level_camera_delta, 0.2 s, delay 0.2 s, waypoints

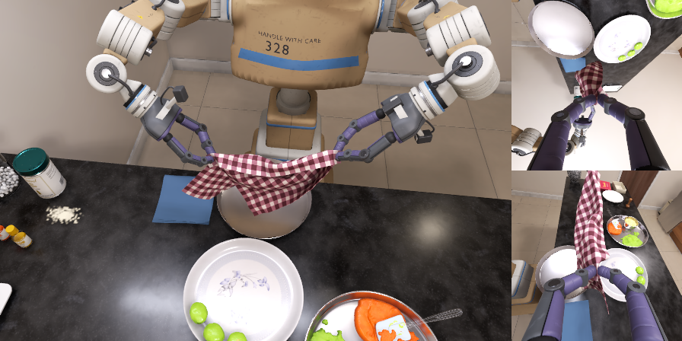R -95 578 458, 71 65 -26, -23 -13 -96, 0, tips 0 -8 144, 0 8 145. L 159 528 429, -73 68 -9, 7 -7 -100, 0, tips 0 8 148, 0 -8 148. Camera 867, 0 81 59, 100 0 0

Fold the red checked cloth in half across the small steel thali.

R528573517512497491500t500521488i500468479 L498481521502502500501t500483492i500522489
